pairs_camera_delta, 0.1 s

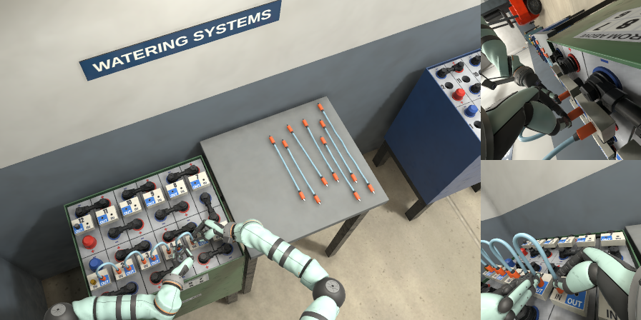R -148 257 1505, -76 61 21, -47 -75 47, 0, tips 10 36 104, 13 49 107, 6 38 52. L -201 281 1493, -42 -62 66, -90 40 -20, 0, tips 14 -34 104, 14 -49 106, 6 -38 52. Base. Camera 2394, 2 -44 -90

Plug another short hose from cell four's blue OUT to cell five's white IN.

R: position x=+0 y=+1 z=-2 rotation rx=+0.0 ry=-0.1 rz=-0.1 thumb thumb_x=+10 thumb_y=+41 thumb_z=-32 index index_x=+12 index_y=-48 index_z=-38 middle middle_x=+0 middle_y=+0 middle_z=+0 | L: position x=+0 y=-1 z=-3 rotation rx=+0.3 ry=-0.1 rz=+0.0 thumb thumb_x=+7 thumb_y=-42 thumb_z=-31 index index_x=+11 index_y=+42 index_z=-33 middle middle_x=+0 middle_y=+0 middle_z=+0
